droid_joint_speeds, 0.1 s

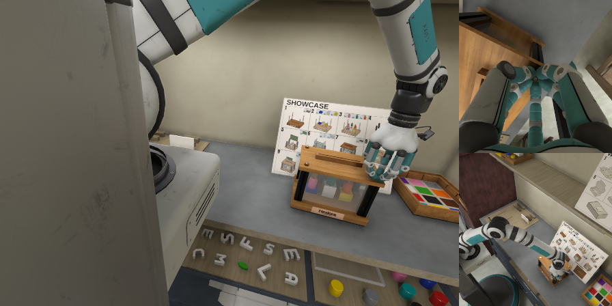R joints 50 47 80 0 53 159, 464 -486 181, 0 0 -100, -87 49 0, 11, tips 0 -14 145, 13 -3 146, 8 10 146, -7 11 146, -13 -3 146. Torso joints 824. Base. Camera -133 -192 486, 86 20 -46, 25 -97 6

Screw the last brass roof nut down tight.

[0.00, 0.01, -0.01, 0.01, 0.00, -1.95, 0.91, 0.000, -0.010, -0.001, 0.010, -0.002, 0.001, 0.018, 0.018, 0.002, -0.009, 0.010, 0.001, -0.015, -0.005, 0.002, 0.000, 0.000, 0.000, 0.00]
